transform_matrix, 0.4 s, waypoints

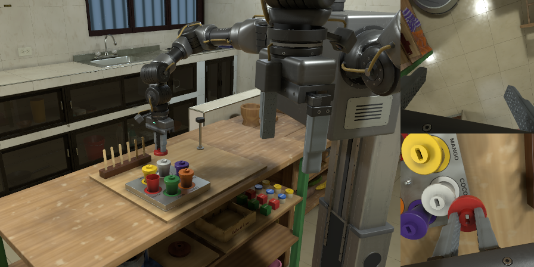R 404 -476 131, 1 0 -100, 51 -86 1, 22. L 380 423 490, 0 0 -100, 0 100 0, 110. Base. Camera 618 836 677, -26 -90 -35, -96 27 0
right matrix: 0.861 0.509 0.006 0.404 0.509 -0.861 -0.005 -0.476 0.003 0.007 -1.000 0.131; gripper: 0.022
left matrix: -1.000 0.000 0.000 0.380 0.000 1.000 0.000 0.423 0.000 0.000 -1.000 0.490; gripper: 0.110
base: 0.000 0.000 0.000

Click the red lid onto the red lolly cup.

right matrix: 0.780 0.626 0.005 0.455 0.626 -0.780 -0.001 -0.339 0.003 0.004 -1.000 0.151; gripper: 0.013
left matrix: -1.000 0.000 -0.001 0.381 0.000 1.000 0.000 0.423 0.001 0.000 -1.000 0.490
